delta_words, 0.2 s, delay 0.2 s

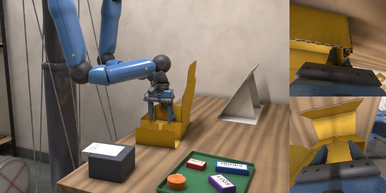R 68 364 1171, 0 100 0, -96 0 28, 68. L 144 423 1403, 43 89 -13, 29 0 96, 14. Base. Camera 454, 0 23 97, 100 -1 0

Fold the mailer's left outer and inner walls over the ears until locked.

R right 3 down 3 tipaway 0 open 1 L right 3 down 23 away 5 tipaway 4 ccw 1 close 2 B500500500
